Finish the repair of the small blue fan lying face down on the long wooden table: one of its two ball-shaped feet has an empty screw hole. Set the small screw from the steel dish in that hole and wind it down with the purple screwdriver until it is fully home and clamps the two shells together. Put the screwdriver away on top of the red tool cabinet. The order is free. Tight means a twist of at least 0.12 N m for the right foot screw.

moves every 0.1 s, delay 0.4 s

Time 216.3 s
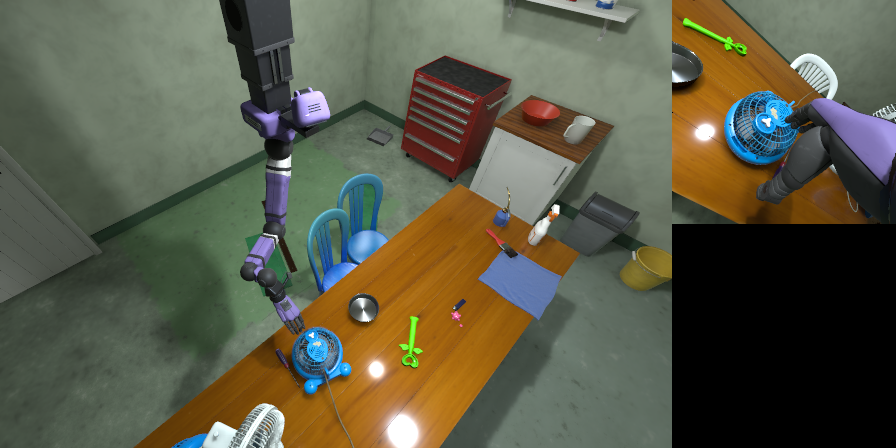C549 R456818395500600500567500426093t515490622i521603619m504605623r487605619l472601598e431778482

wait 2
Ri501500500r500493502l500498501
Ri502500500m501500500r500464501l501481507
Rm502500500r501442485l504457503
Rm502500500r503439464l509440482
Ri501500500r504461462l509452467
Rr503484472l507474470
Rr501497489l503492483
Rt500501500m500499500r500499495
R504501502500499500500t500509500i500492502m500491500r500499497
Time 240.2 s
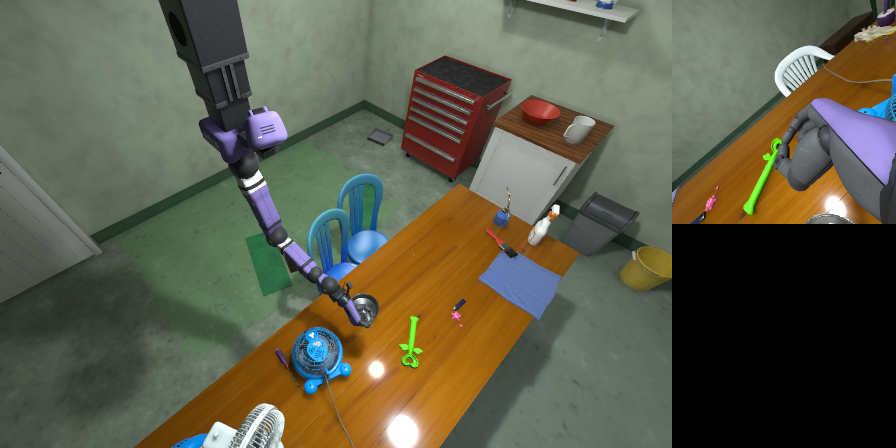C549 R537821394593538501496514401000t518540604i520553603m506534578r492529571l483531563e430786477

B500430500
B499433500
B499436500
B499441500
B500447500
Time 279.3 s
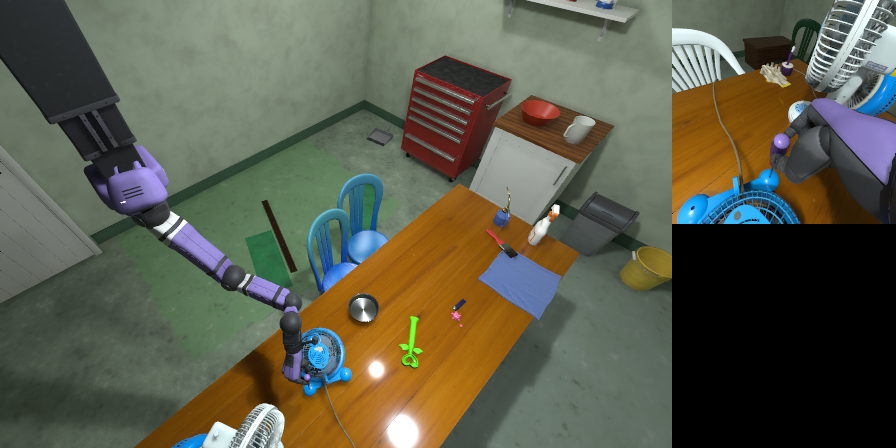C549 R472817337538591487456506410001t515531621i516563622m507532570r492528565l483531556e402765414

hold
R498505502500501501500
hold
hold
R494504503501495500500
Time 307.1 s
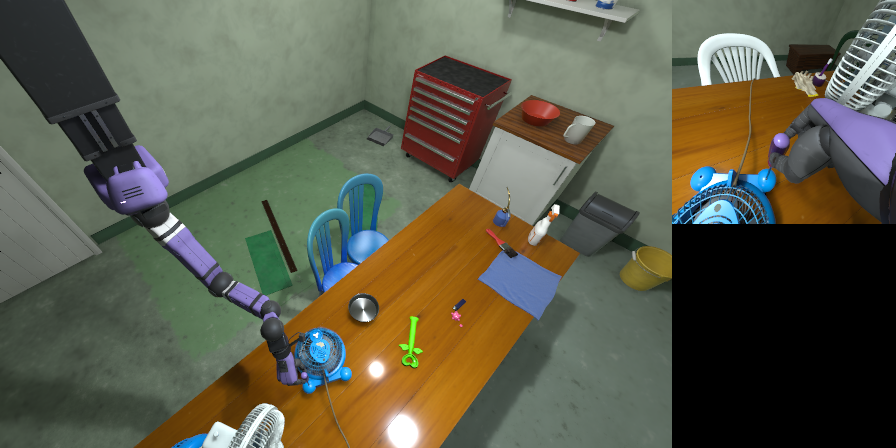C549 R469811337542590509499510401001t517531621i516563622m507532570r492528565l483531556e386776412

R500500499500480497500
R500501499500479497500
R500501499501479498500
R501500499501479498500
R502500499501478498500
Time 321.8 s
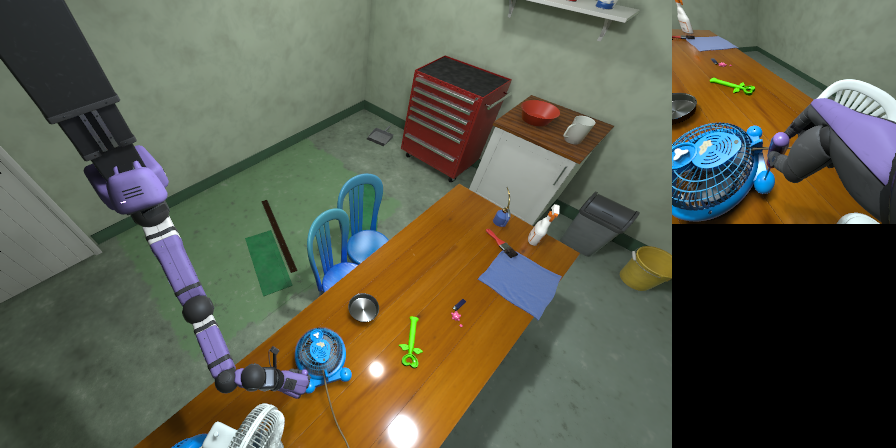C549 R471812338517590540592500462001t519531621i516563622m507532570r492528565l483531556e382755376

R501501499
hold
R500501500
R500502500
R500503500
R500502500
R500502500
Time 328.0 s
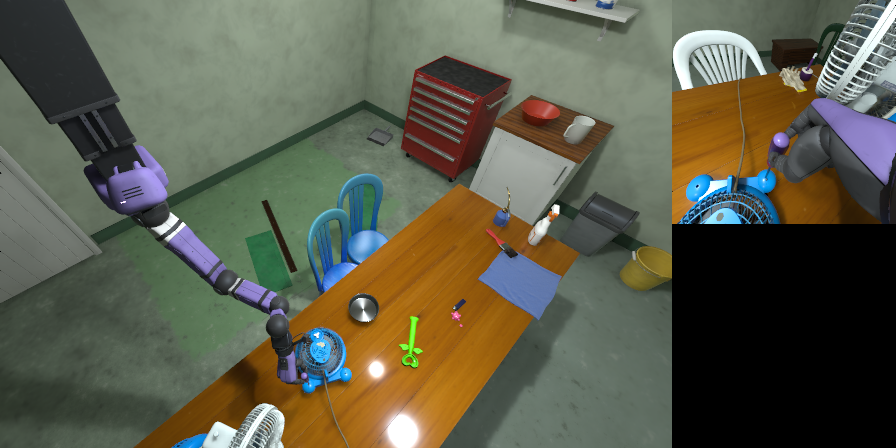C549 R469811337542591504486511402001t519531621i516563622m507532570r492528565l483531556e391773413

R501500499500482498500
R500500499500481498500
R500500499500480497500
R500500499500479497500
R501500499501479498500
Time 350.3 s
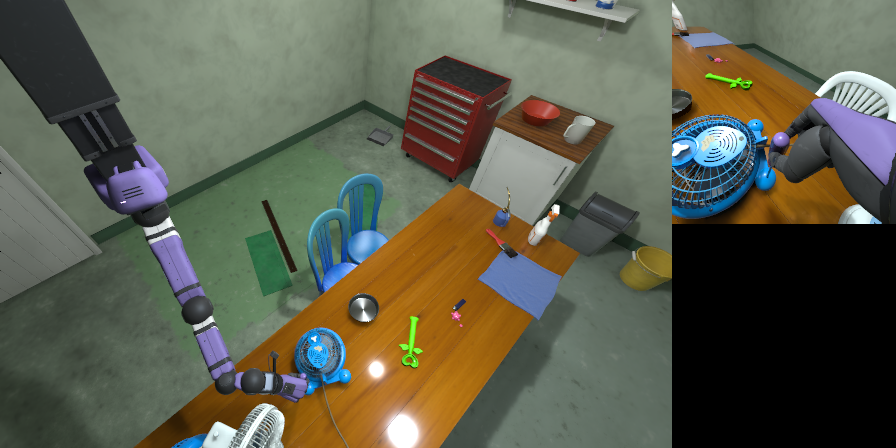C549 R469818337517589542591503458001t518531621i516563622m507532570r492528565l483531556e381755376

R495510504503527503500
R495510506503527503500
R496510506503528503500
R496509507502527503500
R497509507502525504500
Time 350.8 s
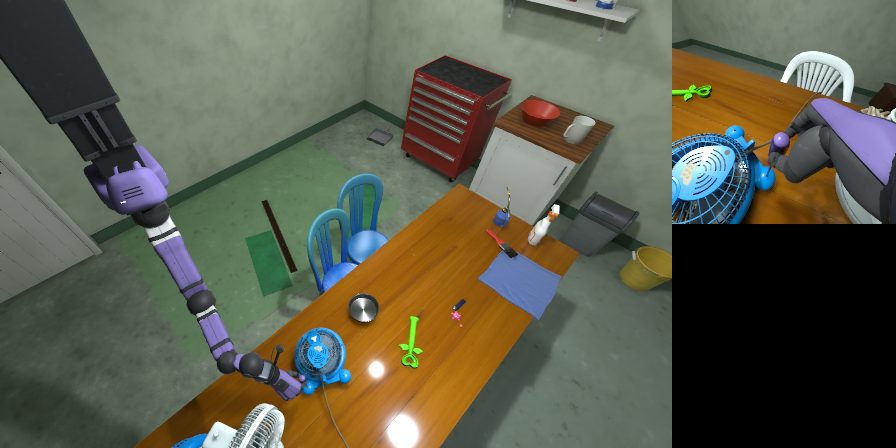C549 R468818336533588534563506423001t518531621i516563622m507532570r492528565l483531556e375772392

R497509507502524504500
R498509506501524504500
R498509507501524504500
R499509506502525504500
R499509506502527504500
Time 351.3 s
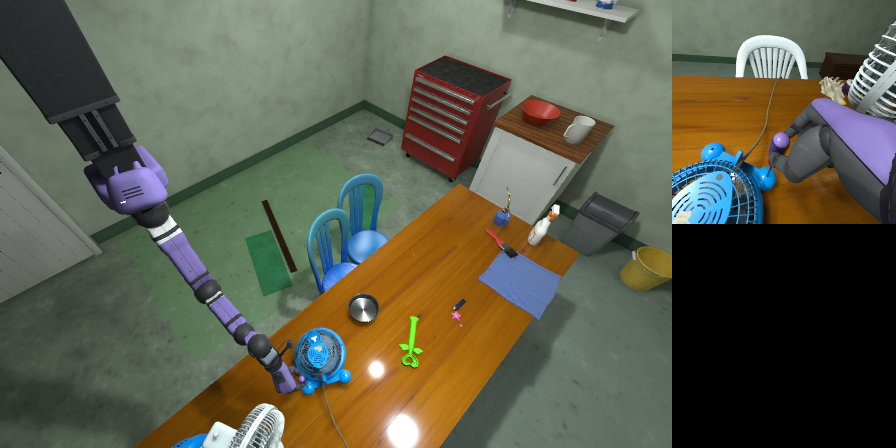C549 R467818335543588520522511403001t517531621i516563622m507532570r492528565l483531556e374780408

R499509507502528505500
R499509507502528505500
R499509506502528505500
R498509506502527505500
R499509507502525504500
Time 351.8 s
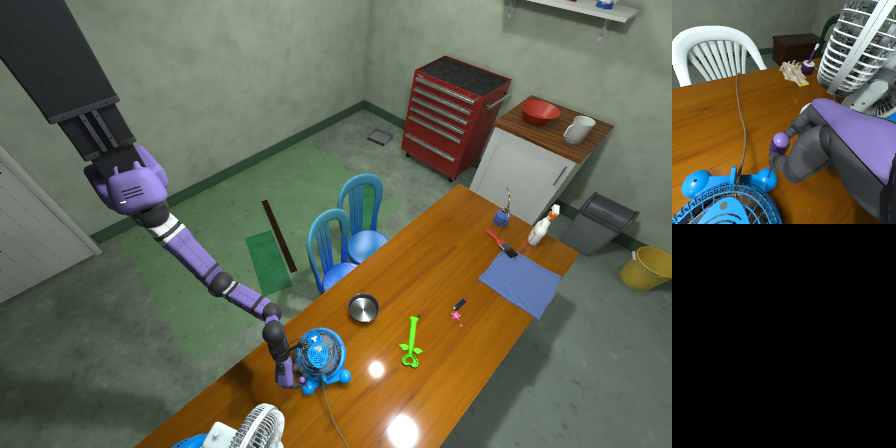C549 R467818336545589501477513404001t517531621i516563622m507532570r492528565l483531556e386776413

R499509506502524504500
R498509505502517503500
hold
R495509505
hold
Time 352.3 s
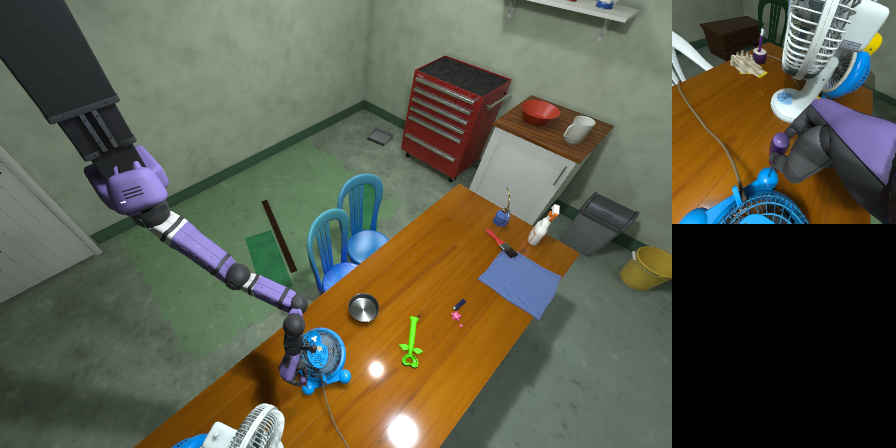C549 R467818336537591484435513425001t517531621i516563622m507532570r492528565l483531556e407760412

hold
R498506502501496501500
R500502499501491500500
R500498499500489500500
R502494503499491500500
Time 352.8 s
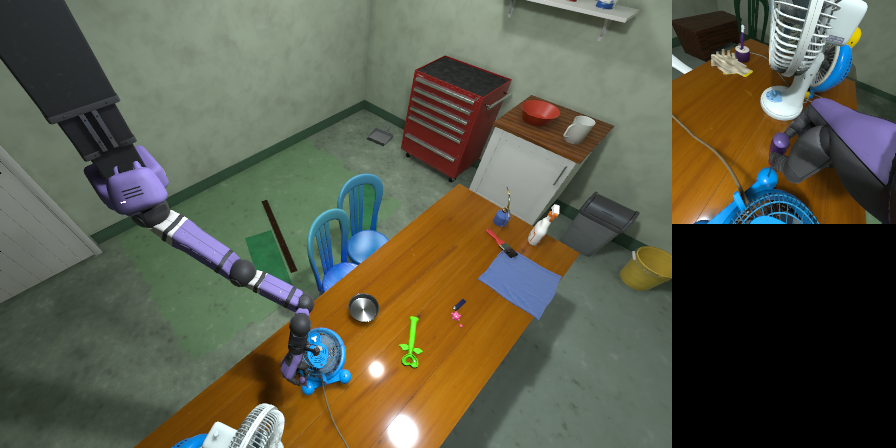C549 R467818337534592480427512432001t517531621i516563622m507532570r492528565l483531556e414751410

R504491508497494500500
R505489509497497500500
R504489507498498500500
R502488502499497500500
R501490499499487500500
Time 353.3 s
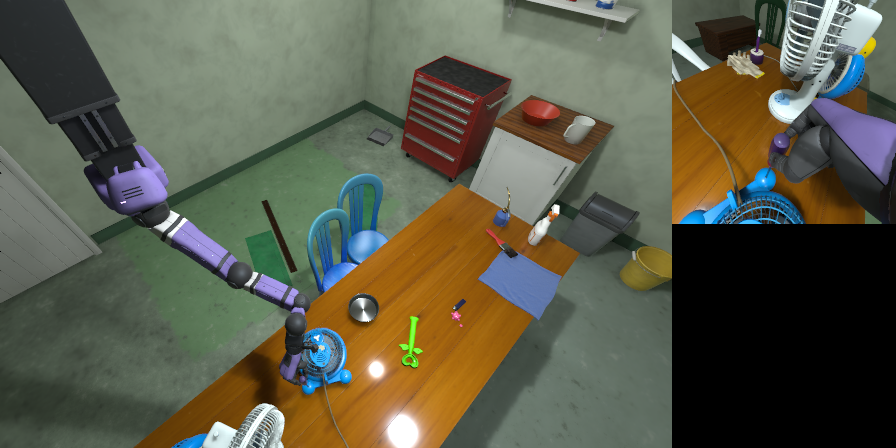C549 R468816337535592485437511423001t517531621i516563622m507532570r492528565l483531556e410757411

R500494498498474499500
R498499499498466498500
R499499499498467498500
R500498498498473498500
R501499499499478498500
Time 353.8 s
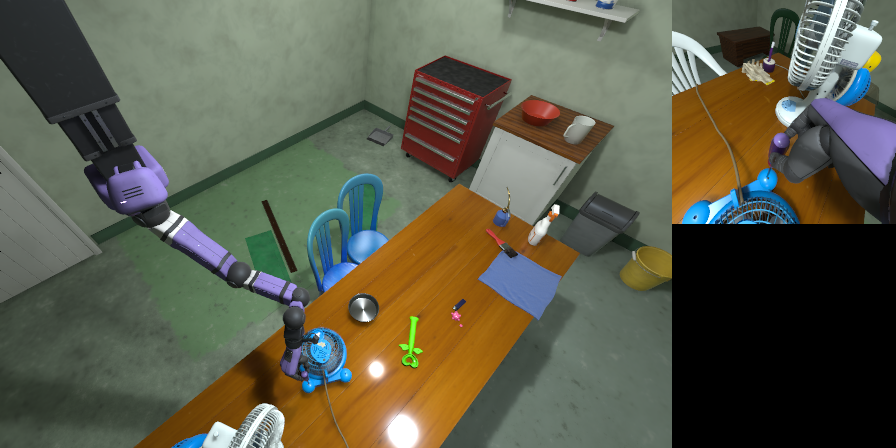C549 R469811339538592487449509414001t517531621i516563622m507532570r492528565l483531556e407760414

R500500499500481499500
R501499499500481499500
R501499499500481498500
R500500499500481498500
R500500499500481499500
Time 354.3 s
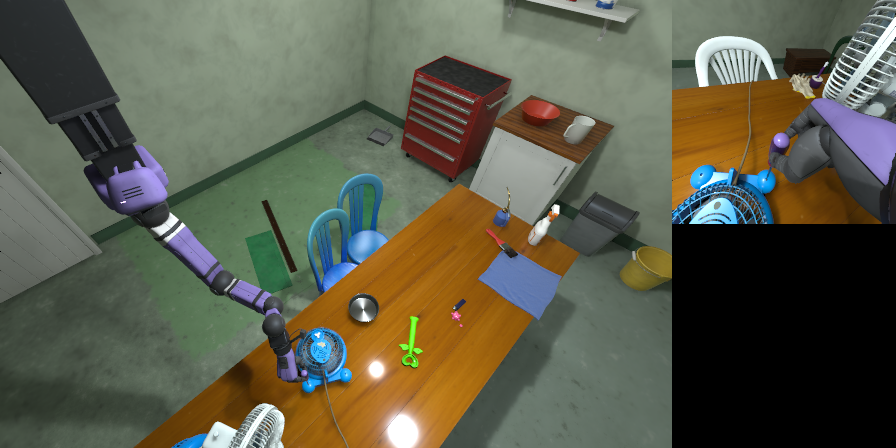C549 R469811339541591505497507400001t517531621i516563622m507532570r492528565l483531556e388776414

R501500499500481499500
R501500500501482498500
R500501500501482498500
R501501499501481499500
R501500499501481499500
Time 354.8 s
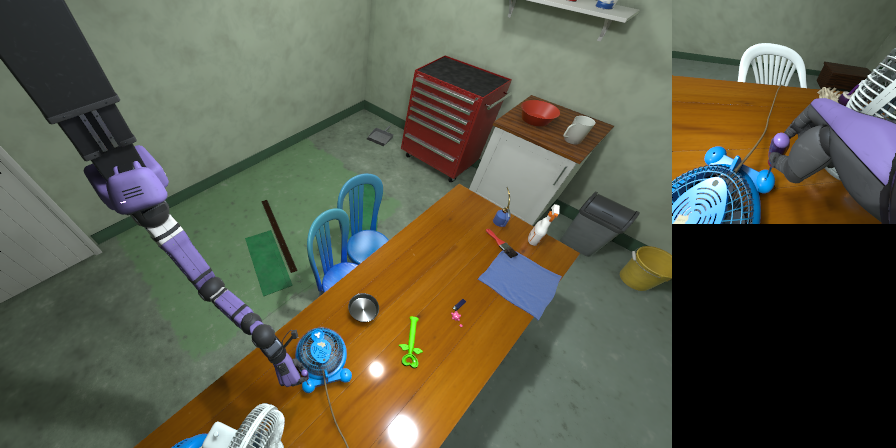C549 R470810339538591518531506405001t517531621i516563622m507532570r492528565l483531556e378779410

R502499499501479499500
R501501499501476499500
R502500498501474498500
R502500499501473498500
R502500500500473499500
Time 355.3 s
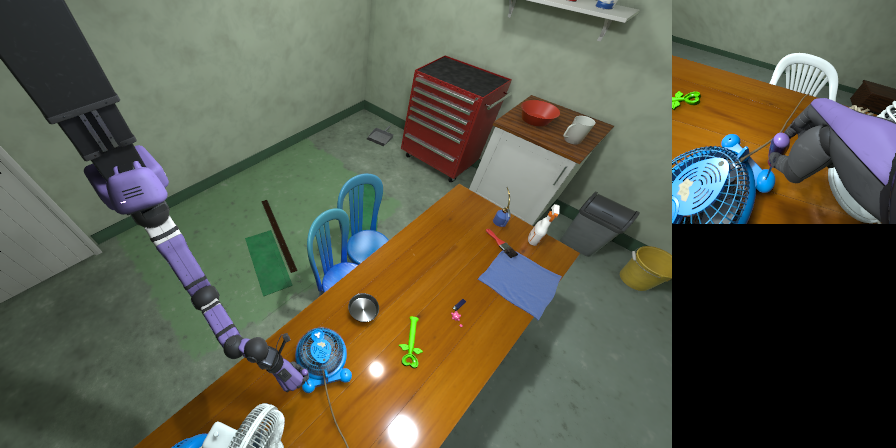C549 R470810339531590530561505421001t517531621i516563622m507532570r492528565l483531556e376775398

R502500499500482499500
R501501500501492499500
R499503501
R500501500
hold
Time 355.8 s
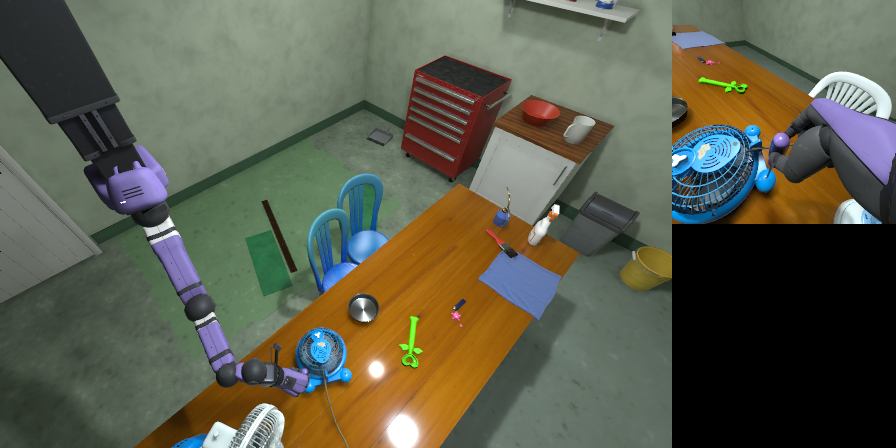C549 R471811339516590540590503456001t517531621i516563622m507532570r492528565l483531556e381760380

R500501500
hold
R500500500
hold
hold
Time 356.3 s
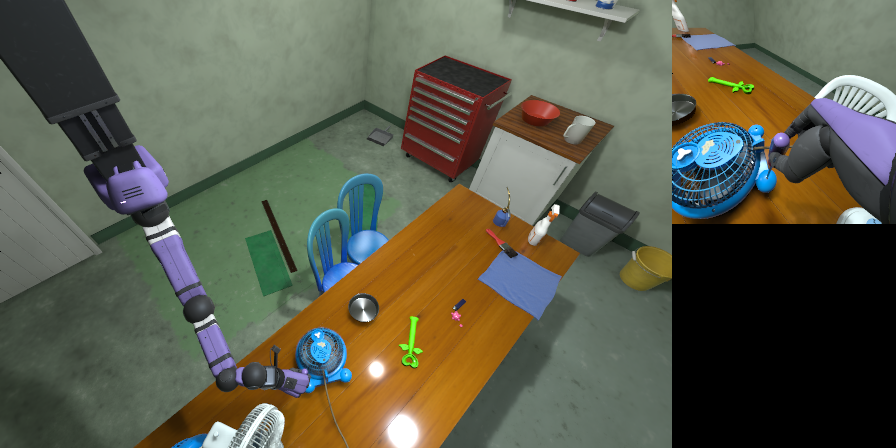C549 R471812339516590542591503459001t517531621i516563622m507532570r492528565l483531556e382756377

R500501500
R500502499
R500503499
R500502499
R500502500
R500502500
R500503500
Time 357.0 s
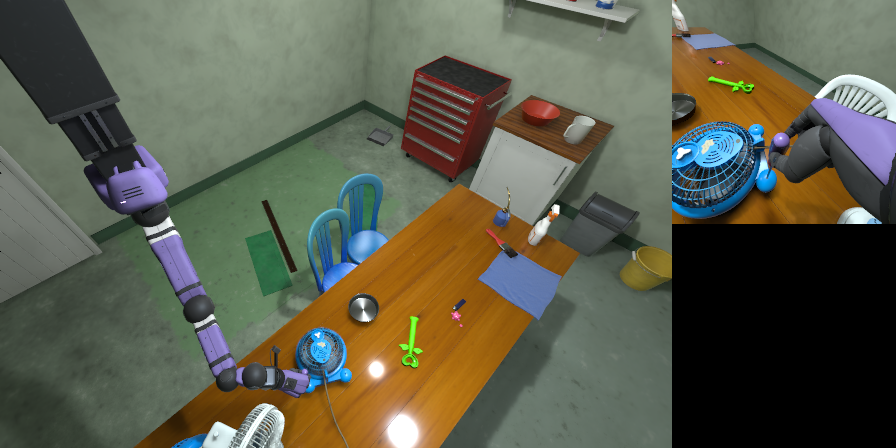C549 R471813339516590542591503459001t517531621i516563622m507532570r492528565l483531556e382755377

R499503499
R499504499
R498505498
R498507497501500500500
R497508496
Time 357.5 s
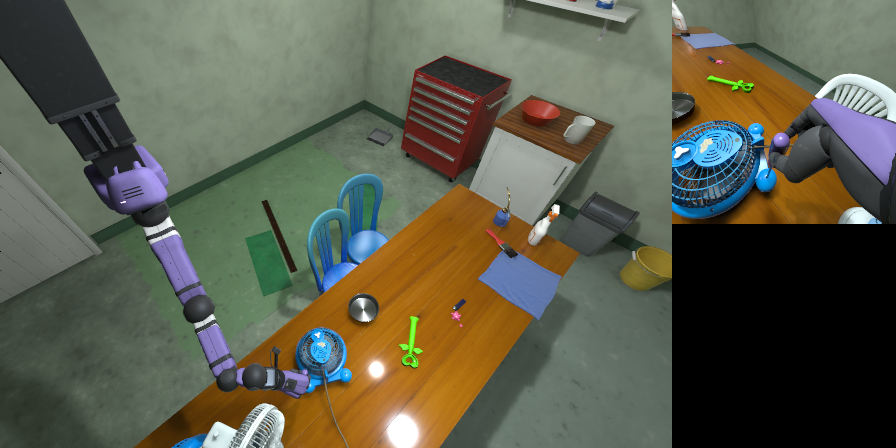C549 R471814339516590542591503459001t517531621i516563622m507532570r492528565l483531556e382755377

R497509497
R497510500501500500500
R496509502
R495510504
R495510506
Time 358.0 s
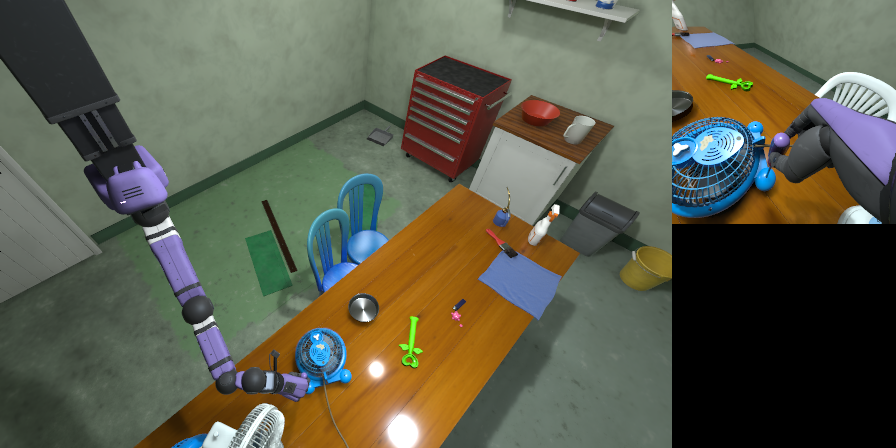C549 R470817337516589542591503459001t517531621i516563622m507532570r492528565l483531556e382754375

hold
hold
R495510504501510502500
R493511504502520502500
R492511506503525502500
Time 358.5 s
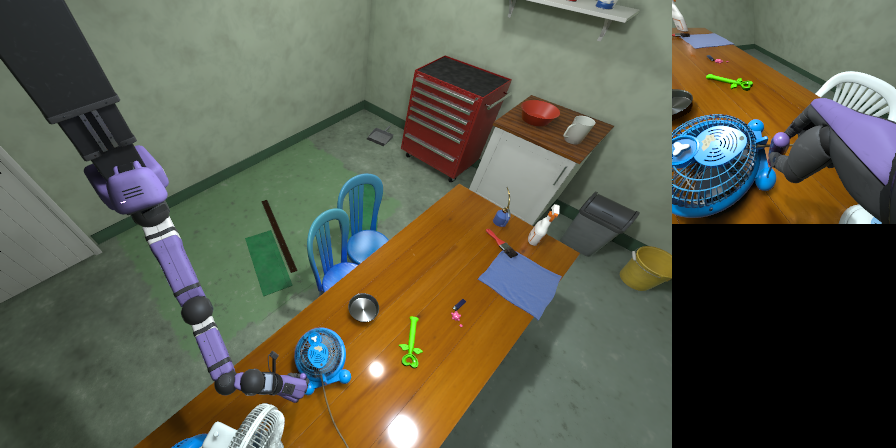C549 R469818337517589543591502459001t518531621i516563622m507532570r492528565l483531556e381754375

R494511505503526502500
R495511505503527503500
R494511505503528503500
R495511506503528503500
R495510507503528503500
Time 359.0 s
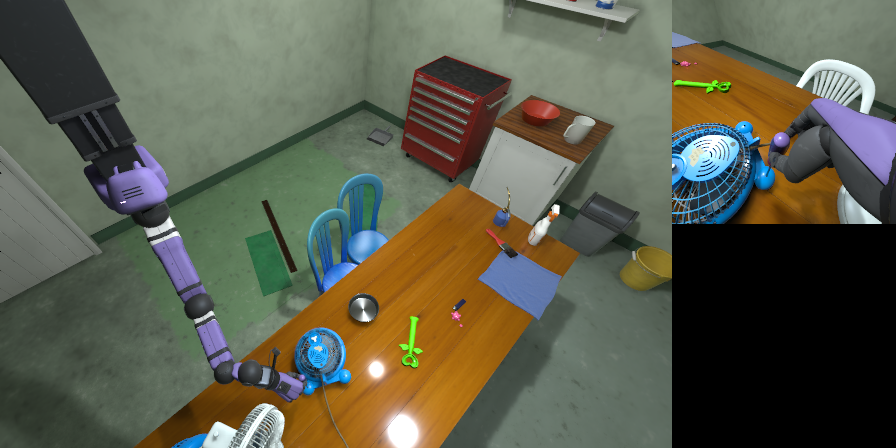C549 R468818336527588538577504436001t518531621i516563622m507532570r492528565l483531556e377766385

R497510507503527504500
R497510507502526504500
R497510507501525504500
R497510507501524504500
R498510507502523504500
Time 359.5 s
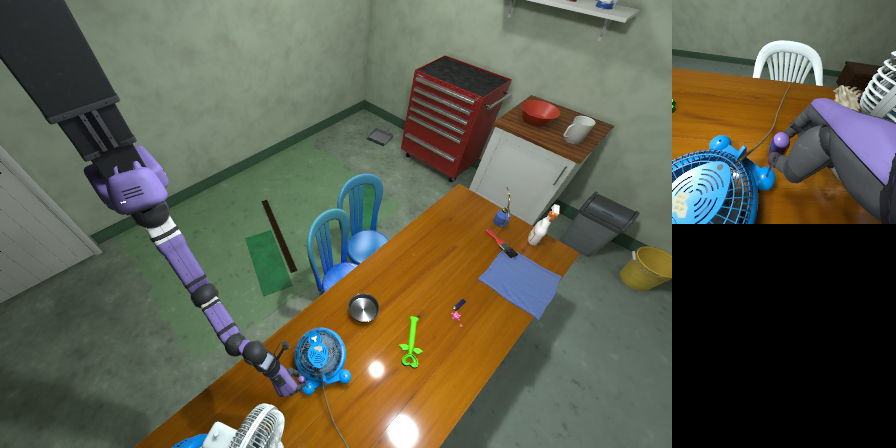C549 R467819335541588525537509408001t518531621i516563622m507532570r492528565l483531556e373778403

R498510507502525504500
R498510507502527504500
R499509507502528505500
R499510506502528505500
R500510507502528505500
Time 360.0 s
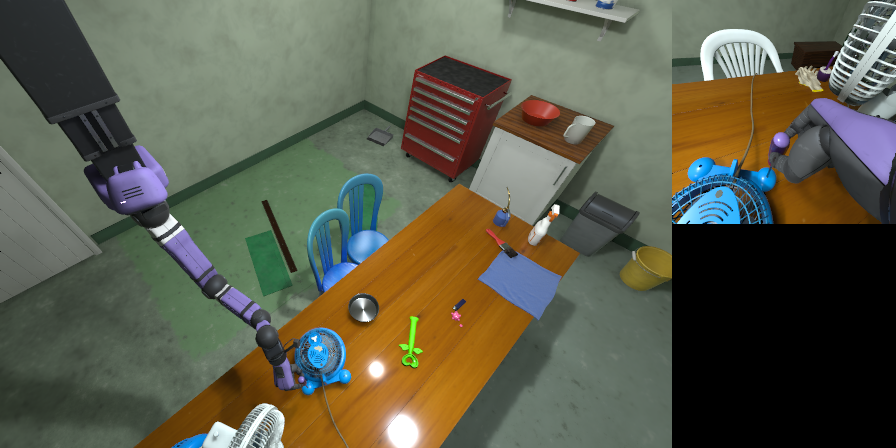C549 R467819336545589509495512401001t518531621i516563622m507532570r492528565l483531556e380779413

R499510507502528505500
R499510507502525505500
R498510506503523504500
R497510505502518503500
R497510505502510503500
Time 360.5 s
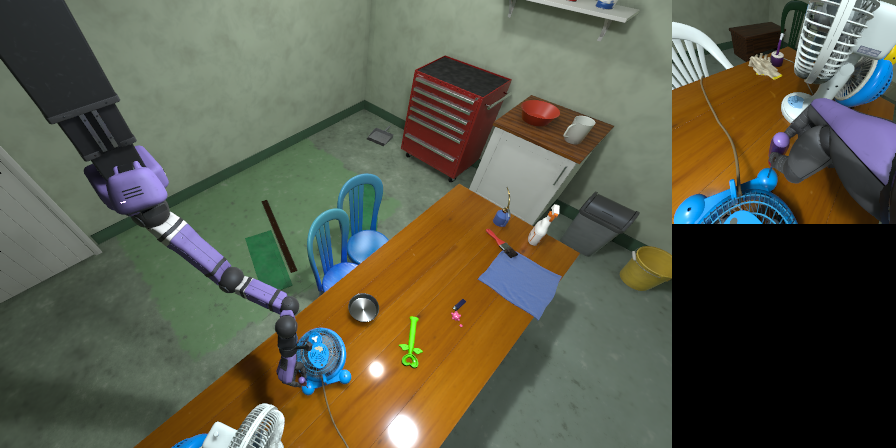C549 R467819336541591489448513416001t518531621i516563622m507532570r492528565l483531556e399768413

R496510506
hold
hold
R498505501501495500500
R499501499500489499500
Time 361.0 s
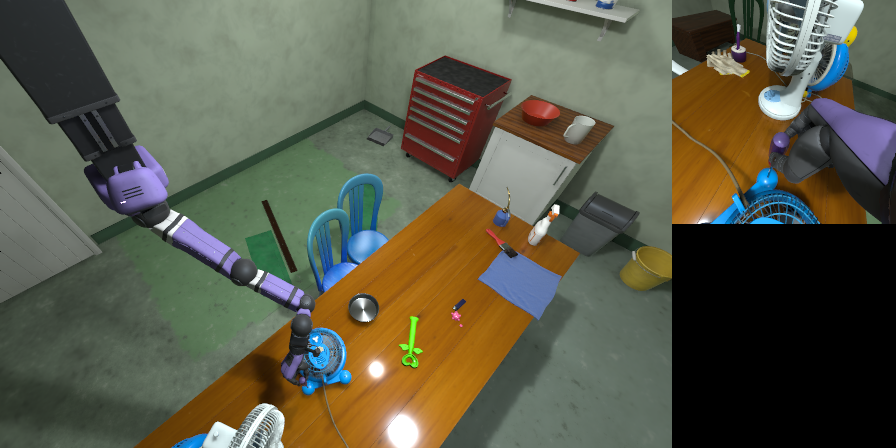C549 R467818336532592479425512435001t518531621i516563622m507532570r492528565l483531556e415749410

R500497500499489500500
R503493504498491500500
R505490508497495500500
R504490510496498501500
R504488507497498501500
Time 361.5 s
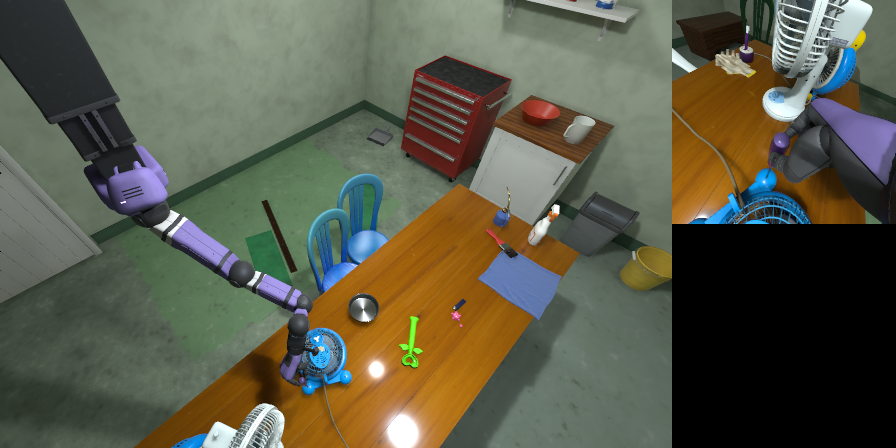C549 R467818336534592483431512428001t518531621i516563622m507532570r492528565l483531556e413753410

R502488502499495500500
R500491499499485499500
R500496499499474499500
R498499499498469499500
R500498497498470499500
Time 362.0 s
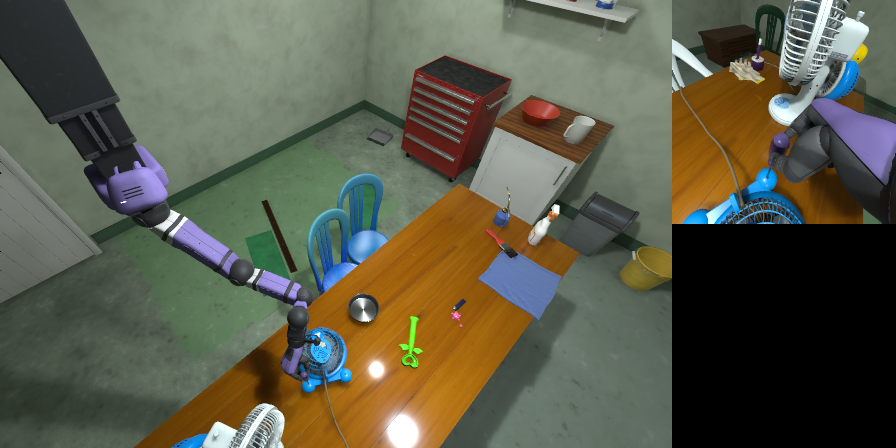C549 R469812340535592481437508423001t518531621i516563622m507532570r492528565l483531556e411757414

R500499499499474499500
R501499499499478499500
R500499499500479498500
R501499499500480498500
R500500499500481499500
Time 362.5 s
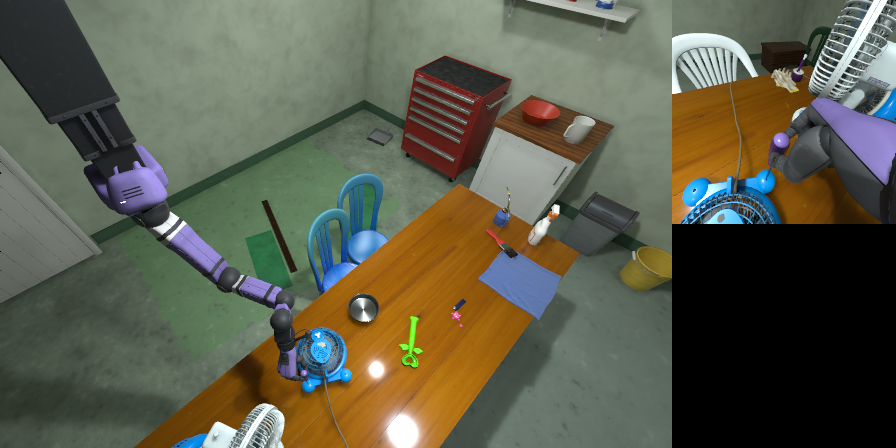C549 R469811339540591497478506403001t518531621i516563622m507532570r492528565l483531556e395771415

R501500499500480499500
R501500498500480498500
R500500499500481498500
R501500500501482499500
R501500500501481499500
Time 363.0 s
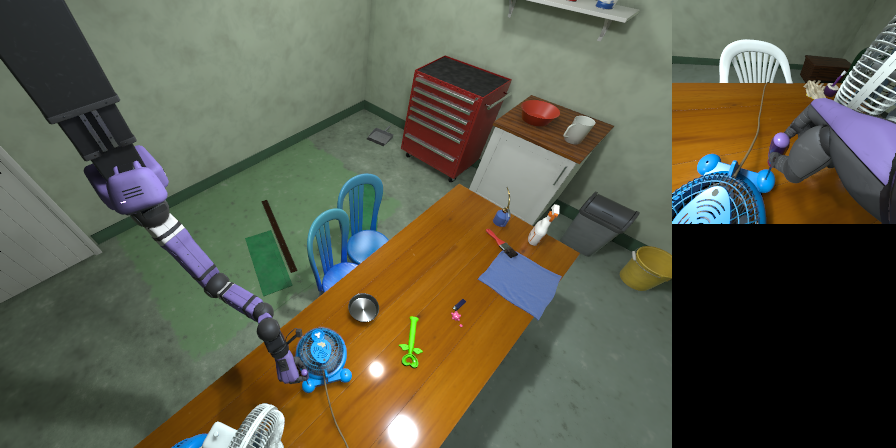C549 R470810339540591511515506401001t518531621i516563622m507532570r492528565l483531556e382778413

R501500499501481499500
R501500499501481499500
R502500499501479499500
R502501498501474499500
R502501498501471499500
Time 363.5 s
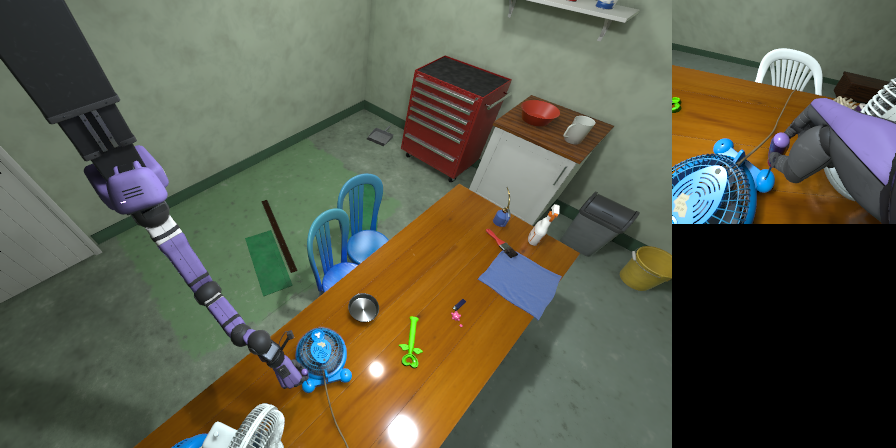C549 R470810339535591524548505412001t518531621i516563622m507532570r492528565l483531556e375778405

R503499498501470498500
R502500500501475498500
R500500500501487499500
R499502501
R500503501
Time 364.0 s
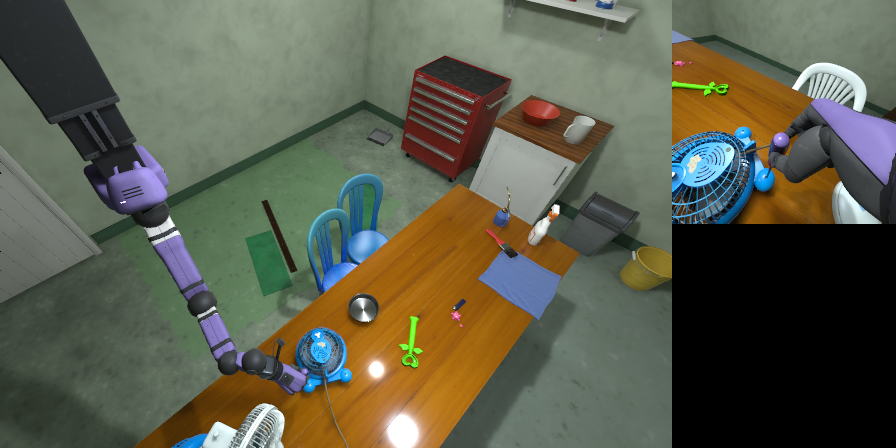C549 R470811339522591536581504441001t518531621i516563622m507532570r492528565l483531556e378768388

hold
hold
hold
hold
hold
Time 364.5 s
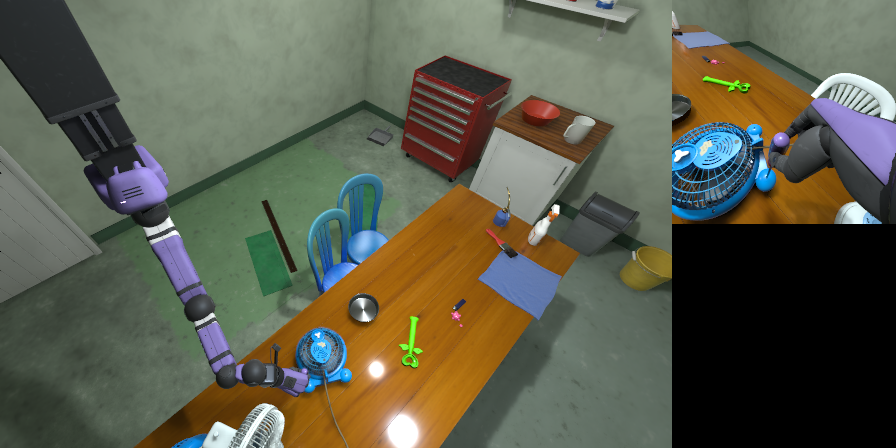C549 R471812339517590540590503456001t518531621i516563622m507532570r492528565l483531556e381759379

hold
R501500499
hold
R501501499
R500502500
R500502500
R500503500
R500503500
R500503500
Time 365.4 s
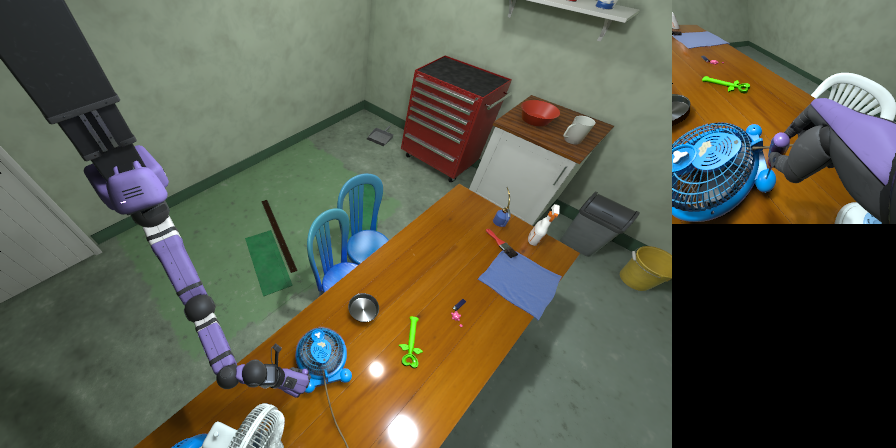C549 R471812339517590540590503456001t518531621i516563622m507532570r492528565l483531556e381758379

R500503500
R500503499
R498504497501500500500
R497506496
R497507495502500499500
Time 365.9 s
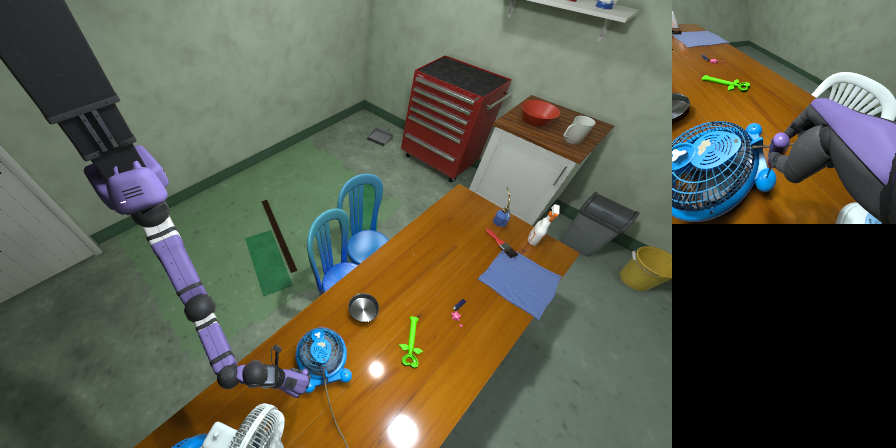C549 R471814339517590540590503456001t518531621i516563622m507532570r492528565l483531556e381758379

R497508495502500499500
R496509495502500499500
R496509498502500499500
R496510501
R494512505
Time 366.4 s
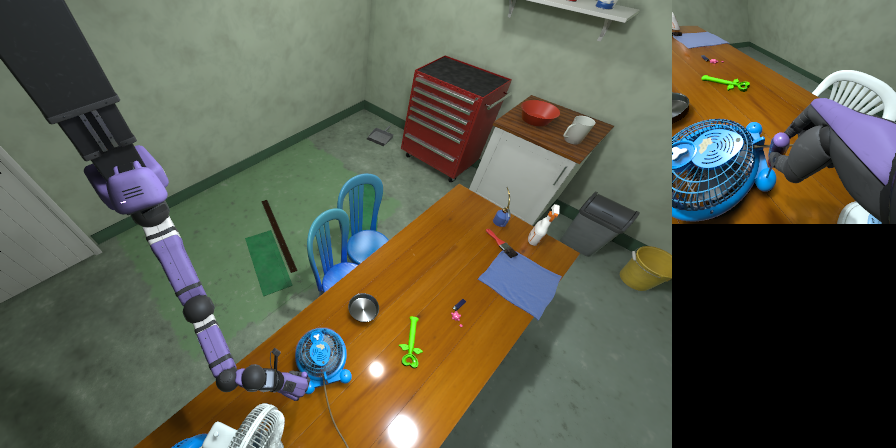C549 R470816337518589542590503456001t518531621i516563622m507532570r492528565l483531556e381756377

R495511507
Rt501537480i508460481
hold
hold
R495511506502509502500
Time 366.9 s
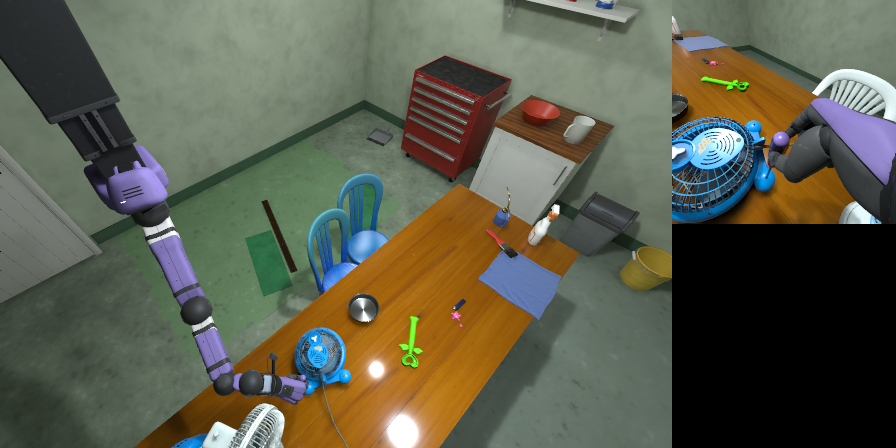C549 R469818336519588543590502456001t519531621i516563622m507532570r492528565l483531556e381755375

R493512506502518503500
R492512508502523503500
R494512507502525503500
R495512508503527504500
R495512508503527504500
R495512508502527503500
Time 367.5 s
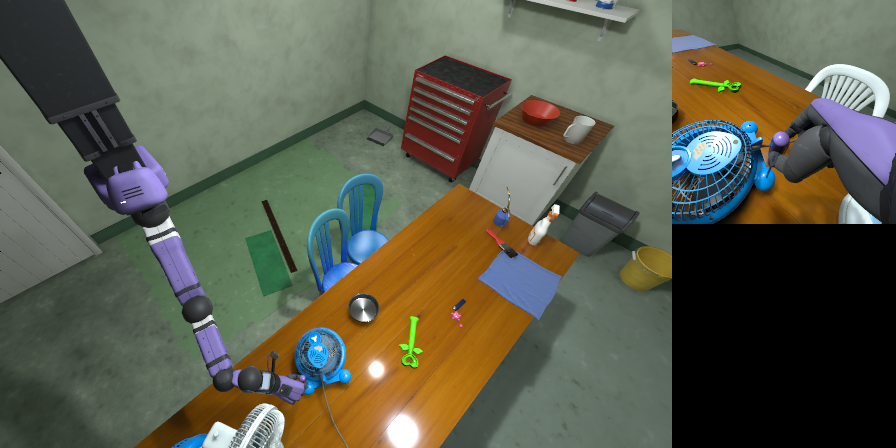C549 R468818335524588542583503445001t519531621i516563622m507532570r492528565l483531556e378762381

R495511508502528503500
R496511508502527504500
R497511508502525504500
R497511508502524504500
R497511508502524504500
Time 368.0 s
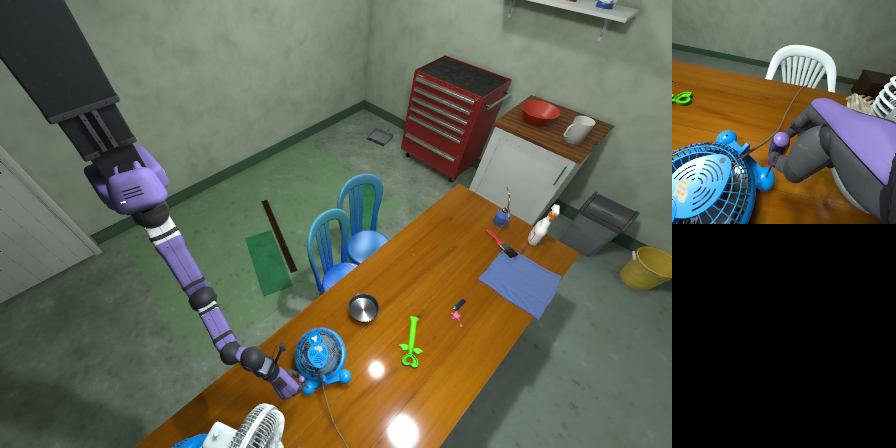C549 R467818335538588530549508413001t518531621i516563622m507532570r492528565l483531556e373777400

R498511507502524504500
R498511507502525504500
R498511508502527505500
R499511508502528505500
R499511508502528505500
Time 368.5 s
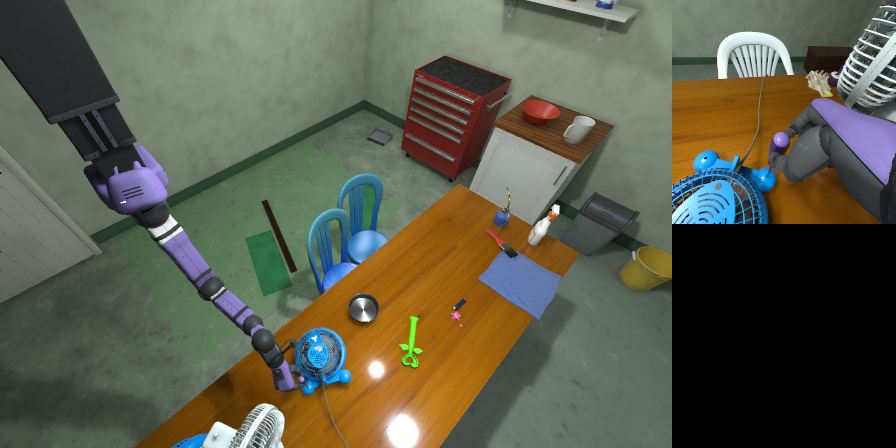C549 R467818335545588514506512401001t518531621i516563622m507532570r492528565l483531556e377780412

R498511507502527505500
R499511507502527505500
R499511507502525505500
R498511507502523504500
R496511506502518503500
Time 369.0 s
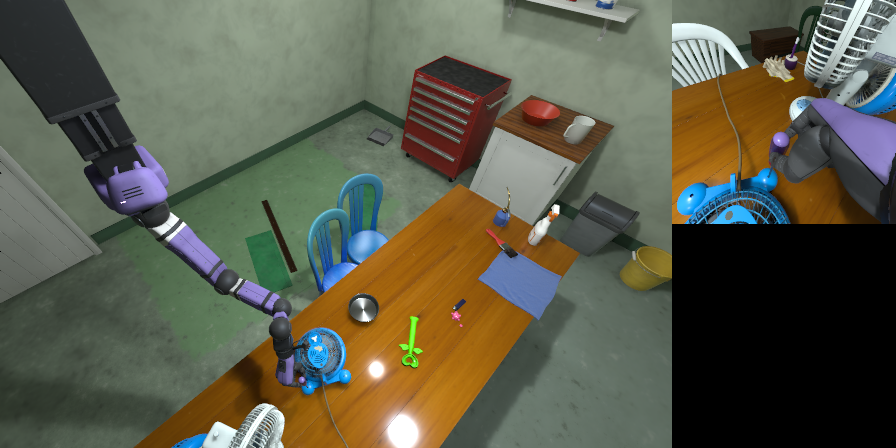C549 R467818336543590495460514409001t518531621i516563622m507532570r492528565l483531556e395771413

R496511506502510503500
R496511506502503502500
hold
hold
R498507501501494501500
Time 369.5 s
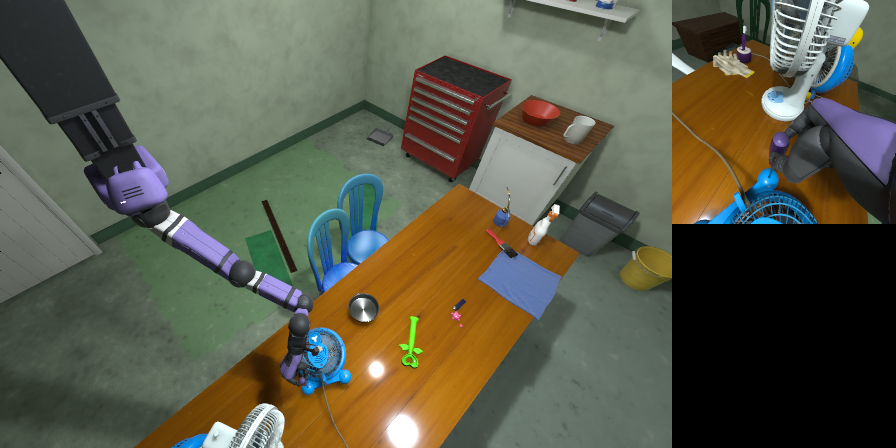C549 R467818336534592480426512433001t518531621i516563622m507532570r492528565l483531556e414751410

R499503499501489500500
R499499501499489500500
R502494505498492500500
R505491510497495500500
R506489509496498501500
